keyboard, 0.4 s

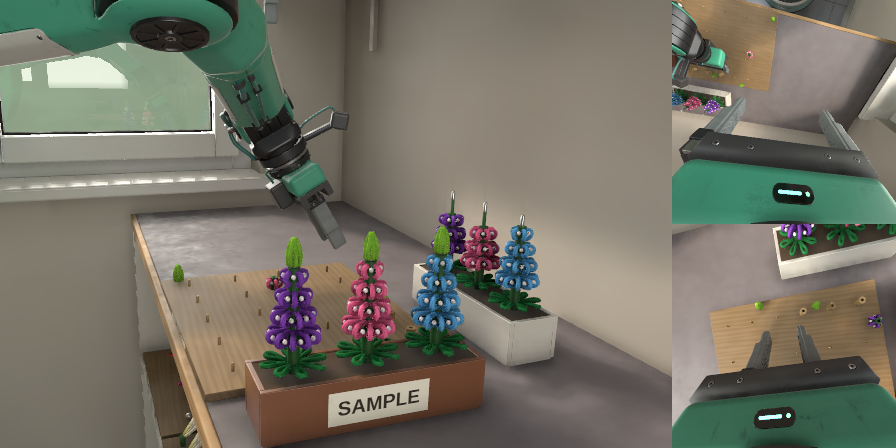R -3 242 889, 47 86 18, 36 0 -93, 38. L -128 -73 1095, 0 100 0, -39 0 92, 110. Base. Camera 358, 1 25 97, 100 -2 0

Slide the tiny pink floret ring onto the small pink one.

R> a67 f30 w46 l1
